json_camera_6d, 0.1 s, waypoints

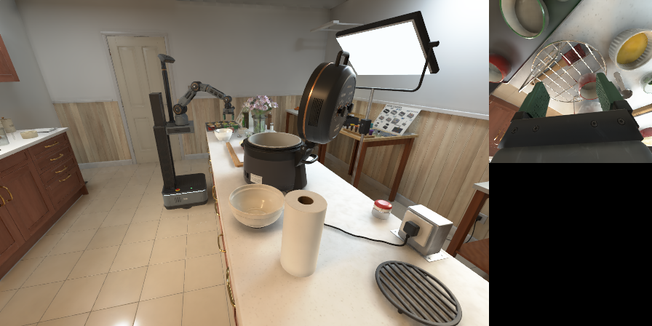R -161 -451 2077, 2 92 39, 95 10 -29, 79. Base. Camera 545, -1 -92 -40
{"arm": {"position": [-0.161, -0.451, 2.077], "rotation": [0.305, -0.381, 0.873, 0.952, 0.105, -0.287], "gripper": 0.079}, "base": [0.000, 0.000, 0.000]}

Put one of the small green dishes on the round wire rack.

{"arm": {"position": [-0.174, -0.474, 2.124], "rotation": [0.310, -0.381, 0.871, 0.951, 0.116, -0.287], "gripper": 0.081}, "base": [0.000, 0.000, 0.000]}
